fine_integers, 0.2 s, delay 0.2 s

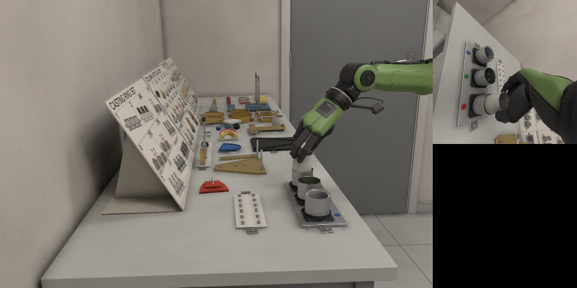R 503 -167 102, 28 -40 -87, 82 57 0, 42, tips 15 17 124, 24 74 125, 6 74 125, -10 42 57. Base. Camera 932 666 406, -23 -93 -28, -97 25 -4
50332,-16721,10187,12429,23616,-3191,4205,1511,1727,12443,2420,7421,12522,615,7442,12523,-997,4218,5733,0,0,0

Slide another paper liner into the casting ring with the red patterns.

50280,-16756,9899,13413,23663,-2976,2715,1505,2467,12351,2301,6903,12468,610,7155,12429,-992,4146,5814,6,0,1
